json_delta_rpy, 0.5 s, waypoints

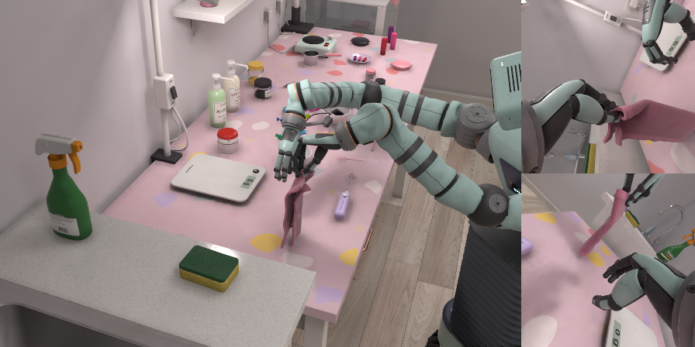R 735 -279 87, 12 12 -99, 73 66 17, 36, tips 12 15 104, 18 63 105, 3 64 105. L 778 -130 197, 50 9 -86, -65 70 -31, 0, tips 14 -28 107, 22 -40 105, 5 -39 106. Camera 1295 818 917, -34 -76 -56, -92 40 1

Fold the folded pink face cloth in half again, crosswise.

{"right": {"position": {"x": 0.6, "y": 0.2, "z": 0.0}, "rotation": {"roll": 0.0, "pitch": 0.0, "yaw": -0.5}, "thumb": {"thumb_x": 0.2, "thumb_y": 0.7, "thumb_z": 0.0}, "index": {"index_x": 0.0, "index_y": -0.4, "index_z": 0.0}, "middle": {"middle_x": 0.0, "middle_y": 0.1, "middle_z": 0.0}}, "left": {"position": {"x": 0.4, "y": -0.6, "z": 0.6}, "rotation": {"roll": 0.0, "pitch": -0.4, "yaw": 0.0}, "thumb": {"thumb_x": 0.4, "thumb_y": -26.3, "thumb_z": -9.6}, "index": {"index_x": -6.1, "index_y": 10.7, "index_z": -4.8}, "middle": {"middle_x": -1.2, "middle_y": 5.9, "middle_z": -3.6}}}
